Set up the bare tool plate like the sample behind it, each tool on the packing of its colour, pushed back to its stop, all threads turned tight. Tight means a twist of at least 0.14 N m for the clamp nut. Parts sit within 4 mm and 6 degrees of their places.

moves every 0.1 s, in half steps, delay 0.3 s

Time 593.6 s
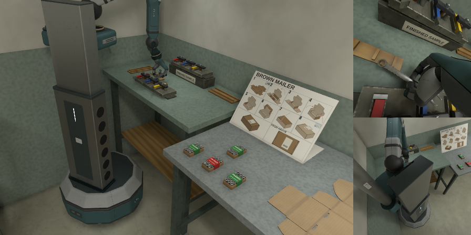C529 R479659662467594499593533516001t517534607i519555607m506543564e463512652

R545502481500502494500
R545502481498502494500
R547502483498502494500
R547504483498502494500
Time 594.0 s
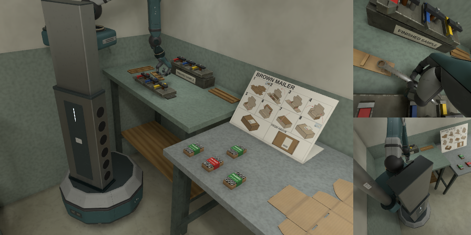C529 R486657660469595500594531514001t517534607i519556608m506544563e463511649

R545506481498502494500
R543510481499500492500
R539516480497496488500
R531522484497494488500
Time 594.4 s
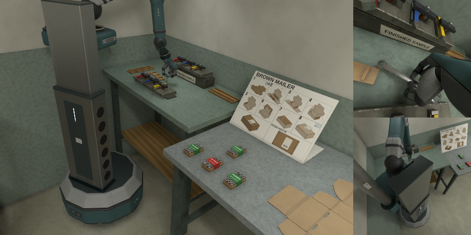C529 R496657657473596499595527513001t517534607i519556608m506544563e465513646

R523526487499496490500
R512528493
R506528496
R502524500
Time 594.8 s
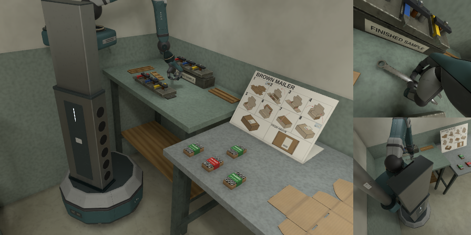C529 R504661653479598497597521515001t517534607i519556608m506544563e468517643

R498520500
R500514500
R500510500
R500504500t501509494i500495498m500501500
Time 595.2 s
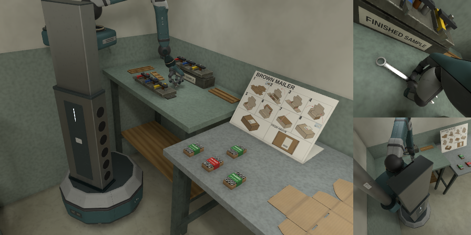C529 R506667652482598497597519515001t517534607i519556608m506544563e471523643

hold
hold
R500494500
R500486500
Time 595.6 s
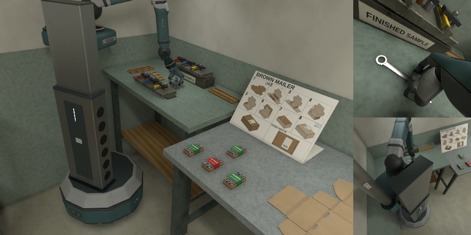C529 R506669652482598497597519515001t517534607i519556608m506545563e471525643

R500476500
R498466498
R500452498
R498444500
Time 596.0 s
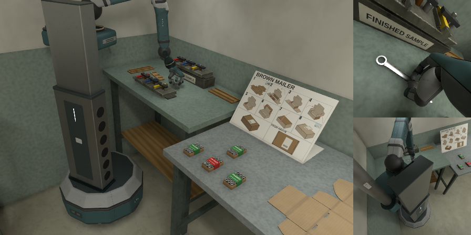C529 R506668652482598497597518515001t517534607i519556608m506545563e471524643

R500434502
R494432502500500502500
R471446508502504506500
R449468515505508508500
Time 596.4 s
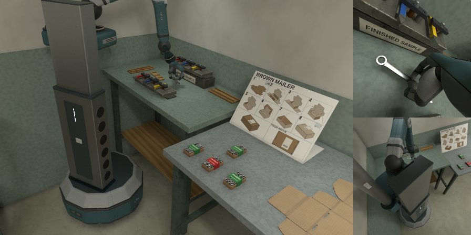C529 R506658652482598497597518515001t517534607i519556608m506545563e467516642

R435484520507512510500
R431494520507512512500
R429496522505512514500
R429496522505512512500
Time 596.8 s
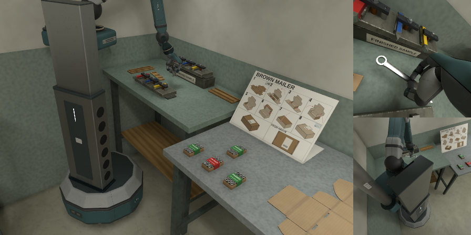C529 R500647654479598499597521513001t517534607i519556608m506545563e460505642

R435498520505510510500
R443500516503508510500
R457506513501506508500
R471514510502504506500
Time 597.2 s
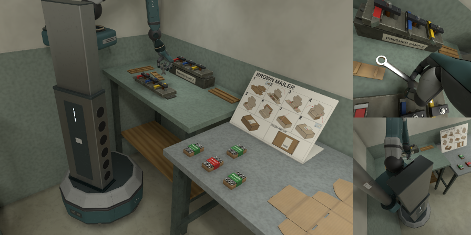C529 R485646658471595506596529505001t517534607i519556608m506545563e456501646

R486518507
R494516504
hold
R500502500
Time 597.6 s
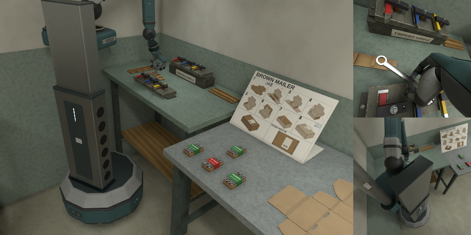C529 R475647661466593510594534501001t517534607i519556608m506545563e455501649

Ri501496499
hold
hold
R502504500500502502500
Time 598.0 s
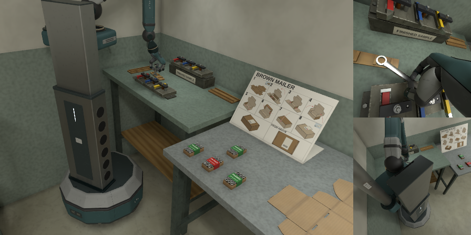C529 R474649661465593510594535501001t517534607i519556608m506545563e457503650

R502508500500502504500
R502510500
R500510500
R500508498
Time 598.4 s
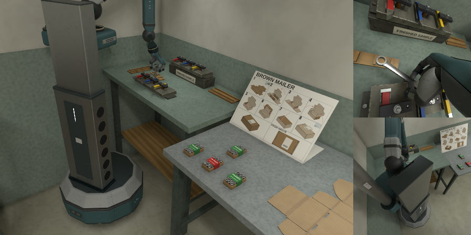C529 R474650661465593510594535501001t517534606i519557609m506545563e457503650

R500504494
hold
R498500496
R496500498
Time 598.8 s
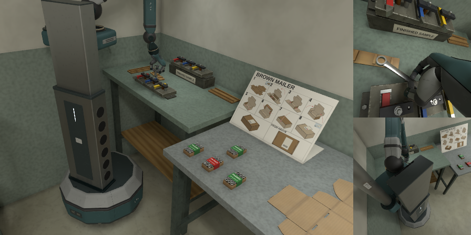C529 R475652661464593510593537500002t517534606i519557609m506545563e458505650

R494500500
hold
R500498498500500502500
R504498496
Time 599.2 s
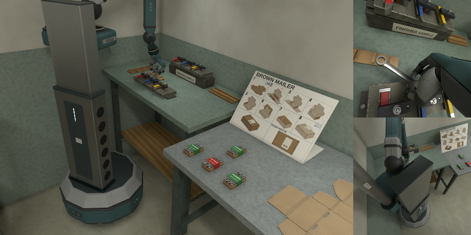C529 R474652660464593510593536500002t517534606i519557609m506545563e459505649

R506500496500500500500
hold
R498500498
hold
